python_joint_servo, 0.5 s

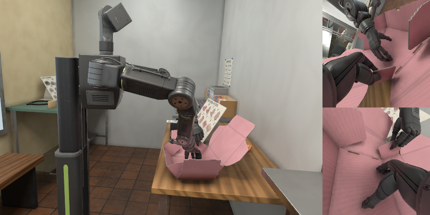R joints 84 13 -138 88 9 -20 98, 482 9 12, 3 2 -100, 64 77 3, 81, tips 12 -12 102, 18 89 104, 3 90 105, -11 90 102, -24 88 86. L joints 87 34 -131 82 -11 18 62, 542 109 76, 30 -11 -95, 4 99 -10, 0, tips 11 -33 103, 14 -42 105, 5 -38 53, -8 -35 47, -18 -35 43. Torso joints 785. Base. Camera 234 -1055 503, 8 98 -19, 100 -7 4
right.servo_j([1.458, 0.221, -2.412, 1.536, 0.155, -0.349, 1.706])
right.gripper.move(0.081)
right.move_thumb(0.012, -0.012, 0.102)
right.move_index(0.018, 0.089, 0.104)
right.move_middle(0.003, 0.090, 0.105)
right.move_ring(-0.011, 0.090, 0.102)
right.move_little(-0.024, 0.088, 0.086)
left.servo_j([1.518, 0.595, -2.280, 1.432, -0.186, 0.316, 1.085])
left.gripper.move(0.000)
left.move_thumb(0.011, -0.033, 0.103)
left.move_index(0.014, -0.042, 0.105)
left.move_middle(0.005, -0.038, 0.053)
left.move_ring(-0.008, -0.035, 0.047)
left.move_little(-0.018, -0.035, 0.043)
torso.move(0.785)
base.move(0.000, 0.000, 0.000)

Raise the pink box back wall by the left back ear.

right.servo_j([1.437, 0.212, -2.414, 1.504, 0.154, -0.333, 1.706])
right.gripper.move(0.074)
right.move_thumb(0.013, -0.007, 0.103)
right.move_middle(0.002, 0.086, 0.107)
right.move_little(-0.024, 0.088, 0.085)
left.servo_j([1.504, 0.616, -2.316, 1.575, -0.217, 0.141, 1.063])
left.move_thumb(0.017, -0.058, 0.090)
left.move_index(0.020, -0.015, 0.089)
left.move_middle(0.005, -0.037, 0.053)
left.move_little(-0.018, -0.034, 0.044)
torso.move(0.784)
